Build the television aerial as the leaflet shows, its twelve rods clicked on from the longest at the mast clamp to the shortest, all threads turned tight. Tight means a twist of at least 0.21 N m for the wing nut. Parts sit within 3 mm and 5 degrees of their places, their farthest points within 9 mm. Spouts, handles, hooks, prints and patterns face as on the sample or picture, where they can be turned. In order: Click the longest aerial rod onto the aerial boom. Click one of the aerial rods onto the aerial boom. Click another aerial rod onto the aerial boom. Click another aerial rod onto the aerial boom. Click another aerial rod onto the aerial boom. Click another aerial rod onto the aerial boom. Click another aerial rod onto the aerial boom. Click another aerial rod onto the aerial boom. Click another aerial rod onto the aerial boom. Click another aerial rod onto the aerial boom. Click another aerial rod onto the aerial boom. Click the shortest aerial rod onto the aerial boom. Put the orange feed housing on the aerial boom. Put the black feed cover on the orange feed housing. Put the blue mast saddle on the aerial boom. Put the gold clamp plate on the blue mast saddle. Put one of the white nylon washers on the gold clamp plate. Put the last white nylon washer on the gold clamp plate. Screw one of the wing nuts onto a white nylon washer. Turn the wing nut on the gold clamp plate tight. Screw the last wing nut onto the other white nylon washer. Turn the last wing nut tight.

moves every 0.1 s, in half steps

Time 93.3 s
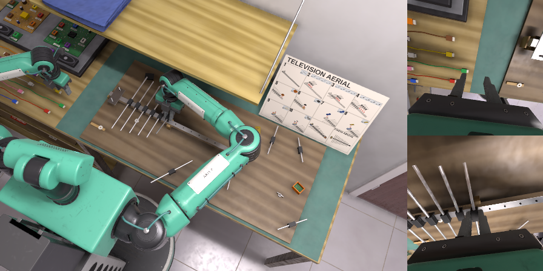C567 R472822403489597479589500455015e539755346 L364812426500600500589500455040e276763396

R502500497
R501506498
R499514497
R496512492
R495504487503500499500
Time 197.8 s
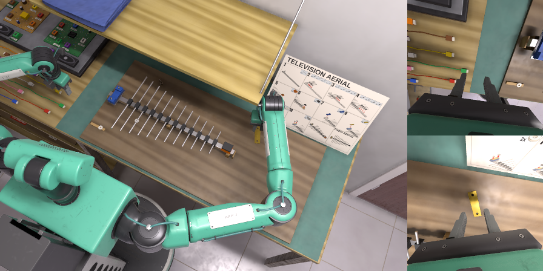C567 R568823391500600500599500487040e565767297 L364812426500600500589500455040e276763396

R500536500500496500500
R500548500500496500500
R500548500500496500500
R500538500500496500500
R498526499
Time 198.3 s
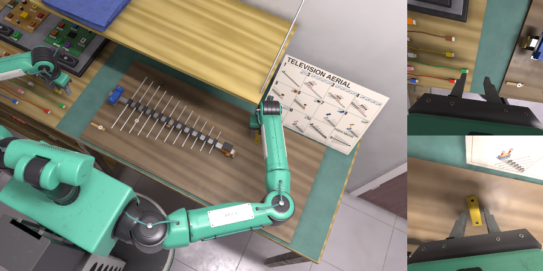C567 R568834391500600500600500491040e564772298 L364812426500600500589500455040e276763396

R498516499
R498506499
hold
hold
R499502497500500500474
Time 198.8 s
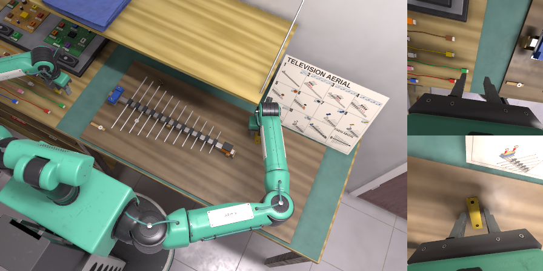C567 R568836391500600500600500491040e564772299 L364812426500600500589500455040e276763396

hold
hold
hold
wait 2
R501490498e500490507
R501474498
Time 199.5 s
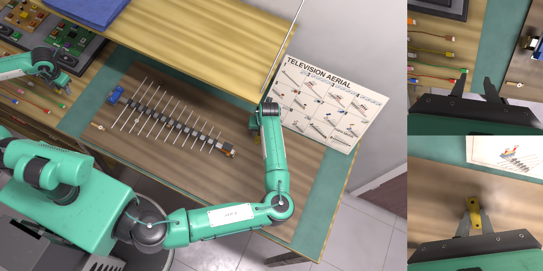C567 R568835391500600500600500491023e564772299 L364812426500600500589500455040e276763396

R498446499
R496424499
R486408503
R467412506499502502500
R434442515499504502500
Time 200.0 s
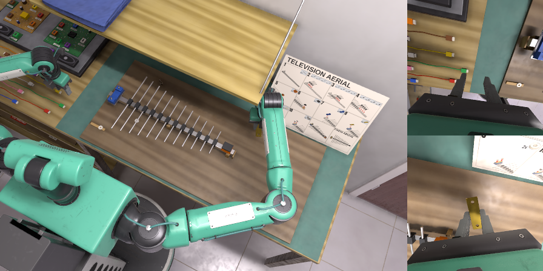C567 R565817392500600500600500491023e564765299 L364812426500600500589500455040e276763396

R407478523500506500500
R391496528500508500500
R390498526500508500500e488494545
R391498525500508500500e484496552
R388498525500508500500e482502555
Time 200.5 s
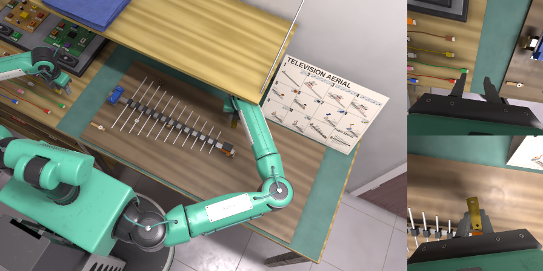C567 R538814399500600500599500484023e562763309 L364812426500600500589500455040e276763396

R390500526500508500500e478504560
R390498526500508500500e475498565
R391498525500508500500
R391498525500506500500
R393498526501506503500
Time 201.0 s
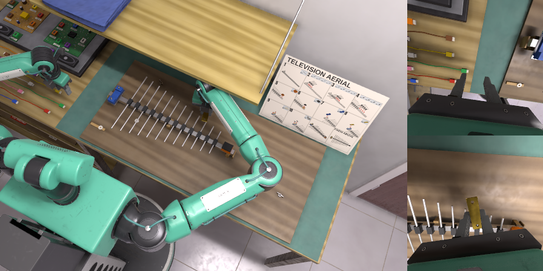C567 R509814406501600500597499477023e554764326 L364812426500600500589500455040e276763396

R391498528501508503500
R390498526500508500500
R391498525501508498500
R393498526500508500500
R393498526502508501500
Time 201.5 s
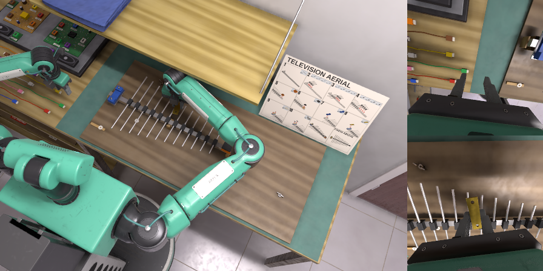C567 R479814414500600499595499470023e541764345 L364812426500600500589500455040e276763396

R393498526502508501500
R391498525500508500500
R391498525500508500500
R393498526502506501500
R394496524502506501500
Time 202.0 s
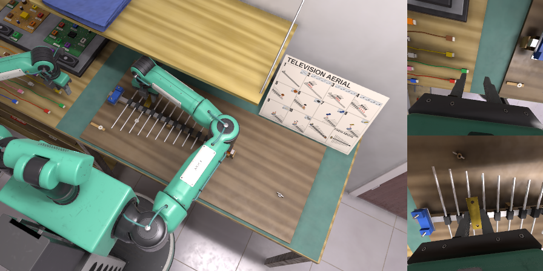C567 R450814422500600499593500463023e521764362 L364812426500600500589500455040e276763396

R394496524502508501500
R399498523500508500500
R408498522500506500500
R419498520503506499500
R431498516503506499500
